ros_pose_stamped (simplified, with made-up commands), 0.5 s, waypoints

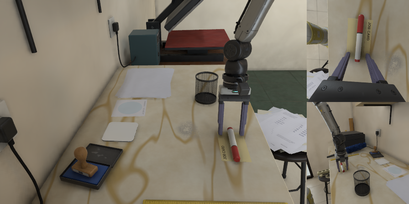R 360 -80 17, 0 20 -98, 100 -1 0, 50. Camera 493 534 467, 13 -86 -50, -99 -12 -6
pose: {position: {x: 0.3596, y: -0.0797, z: 0.0165}, orientation: {x: -0.709, y: -0.698, z: -0.073, w: 0.070}}
gripper: {position: 0.0496}

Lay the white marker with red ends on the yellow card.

pose: {position: {x: 0.3590, y: -0.0813, z: 0.0941}, orientation: {x: -0.708, y: -0.699, z: -0.072, w: 0.070}}
gripper: {position: 0.0796}
